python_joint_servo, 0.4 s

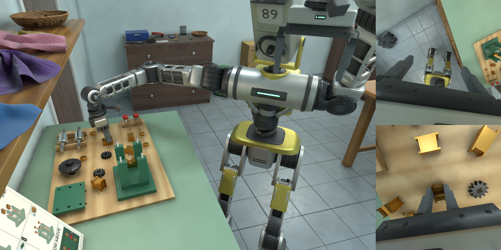R joints 117 102 -119 80 -91 94 25, 251 -613 863, -11 12 -99, 71 70 0, 26. L joints 160 4 -139 56 -17 110 -148, 392 95 1305, 0 0 -100, 0 -100 0, 110. Torso joints 367. Base. Camera 969 80 1486, -78 -35 -51, -40 91 0
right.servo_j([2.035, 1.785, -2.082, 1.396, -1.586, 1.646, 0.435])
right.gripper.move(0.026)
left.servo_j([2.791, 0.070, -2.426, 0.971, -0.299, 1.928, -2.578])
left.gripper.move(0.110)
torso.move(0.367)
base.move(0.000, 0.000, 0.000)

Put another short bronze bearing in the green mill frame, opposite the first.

right.servo_j([2.042, 1.767, -1.977, 1.469, -1.582, 1.759, 0.534])
right.gripper.move(0.000)
